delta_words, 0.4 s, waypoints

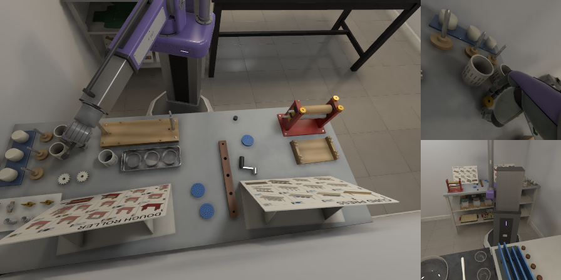R -514 830 357, 0 100 0, -87 0 49, 25, tips 15 28 122, 24 67 123, 6 68 123, -9 31 79, -18 32 70. Base. Camera 1705, 6 90 43, 100 -7 0

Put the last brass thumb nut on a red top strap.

R right 0 tipaway 0 close 20t500502499i500497500m500492500r500500499l500500501 B500500500
